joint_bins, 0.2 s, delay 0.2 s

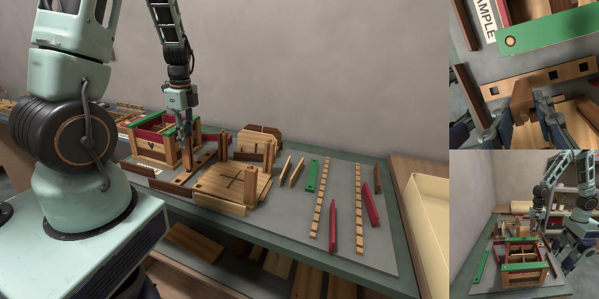R joints 8 22 23 121 -13 39 -66, 427 84 152, 1 0 -100, 100 0 1, 28. Torso joints 417. Base. Camera -140 -348 496, 78 40 -48, 45 -90 -1

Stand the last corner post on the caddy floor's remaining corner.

142 115 128 144 135 123 111 34 128 128 128 128
